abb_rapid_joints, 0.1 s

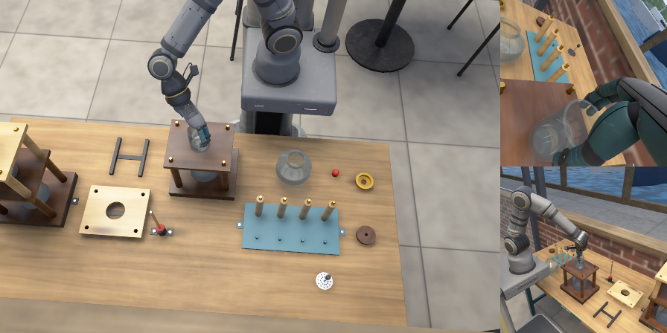R joints 76 15 22 120 38 56 -119, 324 -208 265, 0 0 -100, 77 64 0, 60, tips 13 2 104, 18 75 105, 3 74 105. Torso joints 578. Base. Camera 886 -55 1206, -45 0 -90, -6 100 3
MoveAbsJ [76.3,15.1,21.8,119.9,38.3,56.3,-119.3], vmax, fine, tool0;
g_MoveTo 60.5;
Set_thumb [12.8,1.7,104.4];
Set_index [17.5,75.1,105.3];
Set_middle [3.0,74.4,105.3];
Set_torso [577.8];
Set_base [0.0,0.0,0.0];

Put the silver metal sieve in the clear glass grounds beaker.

MoveAbsJ [76.5,11.2,21.7,118.7,38.0,60.6,-116.7], vmax, fine, tool0;
g_MoveTo 70.8;
Set_thumb [12.8,-3.0,104.3];
Set_index [17.5,81.0,105.2];
Set_middle [3.1,81.2,105.2];
Set_base [-0.2,0.0,0.0];
